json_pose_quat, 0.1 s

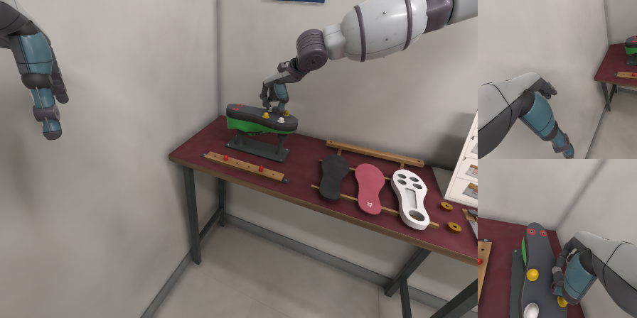R 708 -328 156, -1 0 -100, 100 -2 -1, 2, tips 24 42 133, 28 73 135, 9 56 79. L 537 269 336, 0 0 -100, -100 0 0, 119, tips 21 13 152, 30 -130 154, 6 -130 154. Base. Camera 86 195 497, 69 -43 -58, -50 -86 4
{"right": {"position": [0.708, -0.328, 0.156], "rotation": [0.004, -0.714, -0.700, 0.005], "gripper": 0.002, "thumb": [0.024, 0.042, 0.133], "index": [0.028, 0.073, 0.135], "middle": [0.009, 0.056, 0.079]}, "left": {"position": [0.537, 0.269, 0.336], "rotation": [0.000, -0.707, 0.707, 0.000], "gripper": 0.119, "thumb": [0.021, 0.013, 0.152], "index": [0.030, -0.130, 0.154], "middle": [0.006, -0.130, 0.154]}, "base": [0.000, 0.000, 0.000]}

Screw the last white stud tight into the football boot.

{"right": {"position": [0.707, -0.328, 0.155], "rotation": [0.002, -0.838, -0.546, 0.006], "gripper": 0.000, "thumb": [0.027, 0.057, 0.126], "index": [0.030, 0.060, 0.128]}, "left": {"position": [0.537, 0.270, 0.336]}}
